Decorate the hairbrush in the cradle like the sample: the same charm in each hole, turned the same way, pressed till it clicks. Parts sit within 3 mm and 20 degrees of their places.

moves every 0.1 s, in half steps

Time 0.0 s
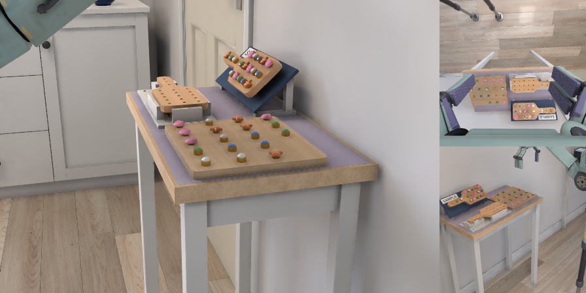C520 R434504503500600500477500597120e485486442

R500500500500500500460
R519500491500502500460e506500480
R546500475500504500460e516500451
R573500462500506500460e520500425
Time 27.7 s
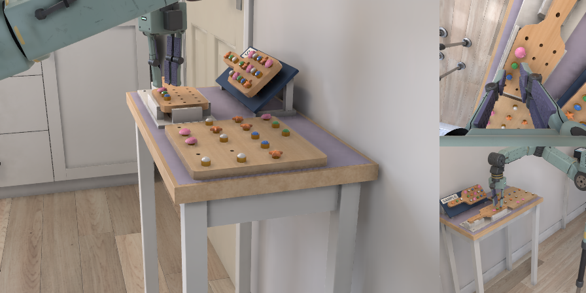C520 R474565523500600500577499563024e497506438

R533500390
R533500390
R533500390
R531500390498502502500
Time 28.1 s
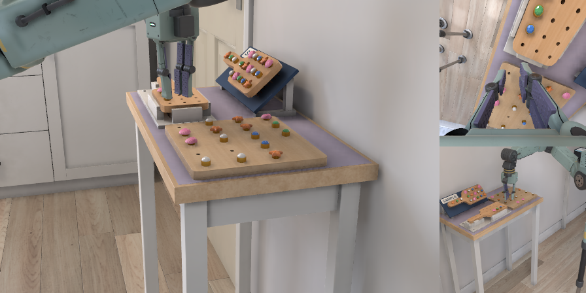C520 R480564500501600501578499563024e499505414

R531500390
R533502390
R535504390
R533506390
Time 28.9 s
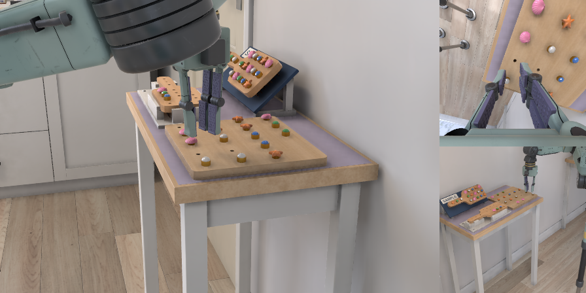C520 R493568458500600501579499561024e487514367

R516524443
R509524465498502500500
R505518482
hold
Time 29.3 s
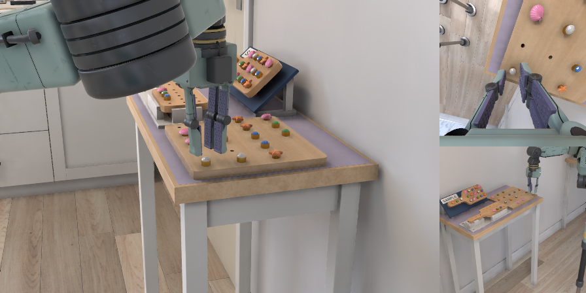C520 R495573449500600500580500560024e482518360

hold
hold
R500512500
R500524500
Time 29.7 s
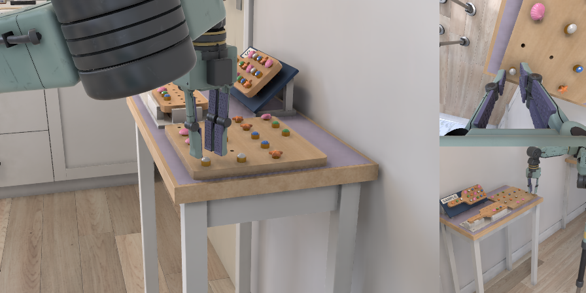C520 R495574449500600500580500560024e482518360

R500524500
R500516500
R500508500
hold
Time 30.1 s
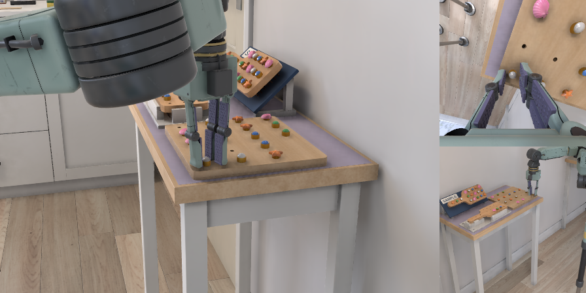C520 R495577449500600500580500560024e483520360

hold
R500500500500500500476
hold
hold
hold
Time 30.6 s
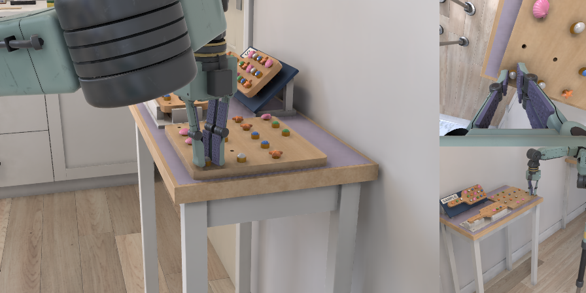C520 R495577449500600500580500560014e483520360

hold
hold
hold
hold
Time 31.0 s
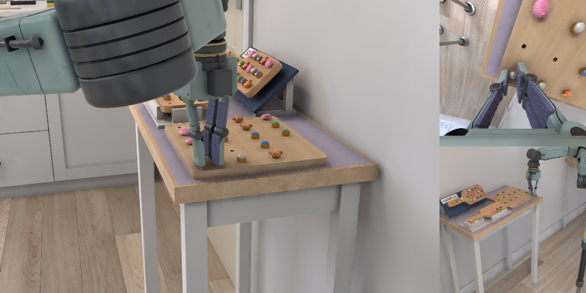C520 R495577449500600500580500560013e483520360

hold
hold
R500480500
R500456502
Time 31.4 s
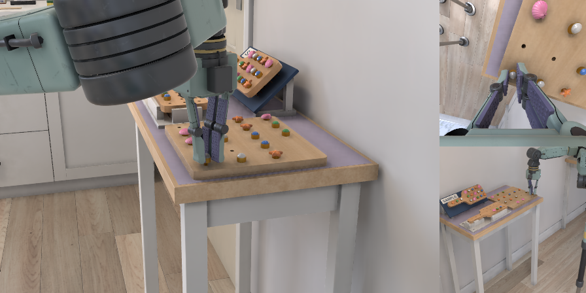C520 R495575449500600500580500560013e483519360

R495440516
R489438535
R481456565
R475476590
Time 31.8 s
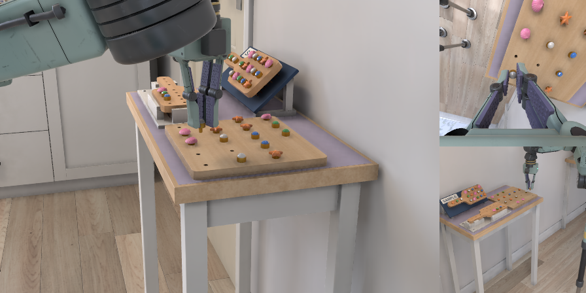C520 R492564458500600500580500560013e486512367

R470494604
R470500608
R468500606
R468500608
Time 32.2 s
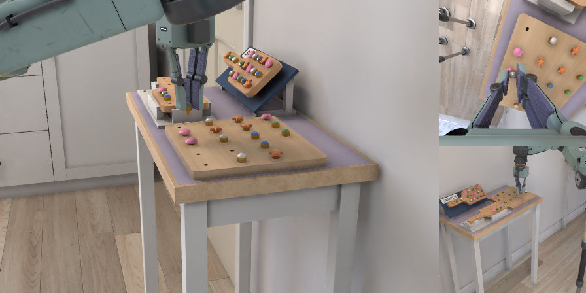C520 R486563481500600499580500560013e495507389

R468500608
R469500610
R470500608
R470500608
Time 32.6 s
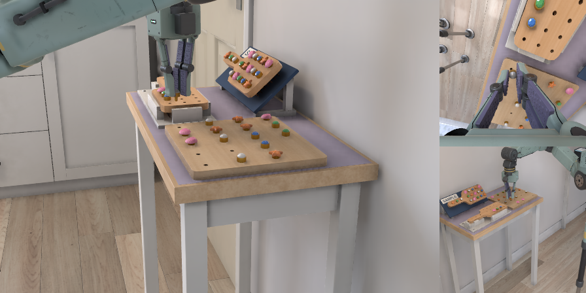C520 R479563503500600499580501560013e499504413

R470500604
R470500606
R468502608
R470502604
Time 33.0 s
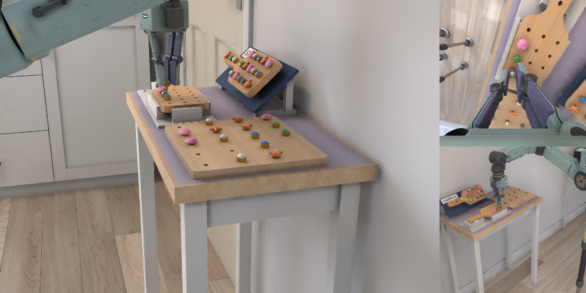C520 R473563525500600499580501560013e497504436

R473500594
R480500577
R486500553
R491500533
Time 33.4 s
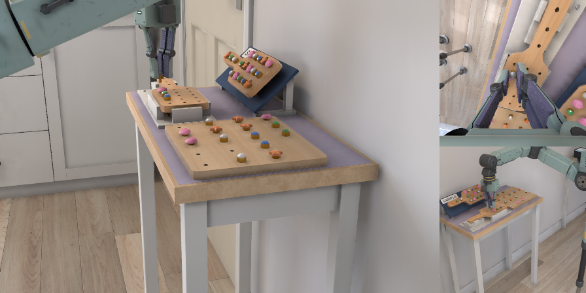C520 R468563540500600499580500560013e492505452

R497500516
hold
hold
hold
R500514500
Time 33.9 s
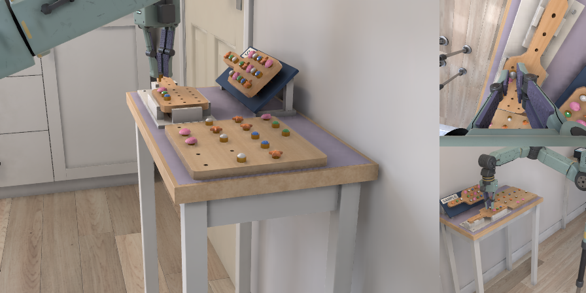C520 R468563541500600500580500560013e491506454

R500526498
R500528498
R500520498
R500518500
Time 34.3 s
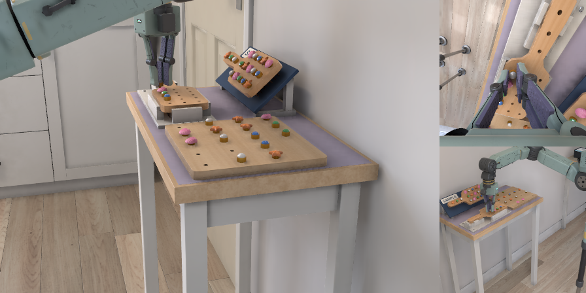C520 R468568541500600500580500560013e492508454

R500518500
R500522500
R500522500
R502524500
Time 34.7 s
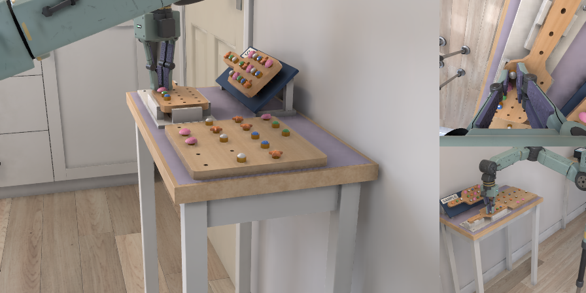C520 R468571541501600500580499560013e492509454

R502520500
R502512500
R502504500
hold
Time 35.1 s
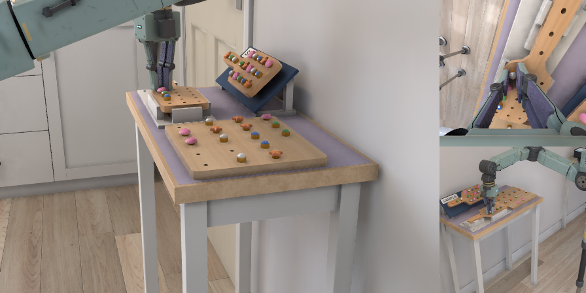C520 R468571541500600500580500560013e492509454

hold
R500502500500500500510
R500502500500500500505
hold
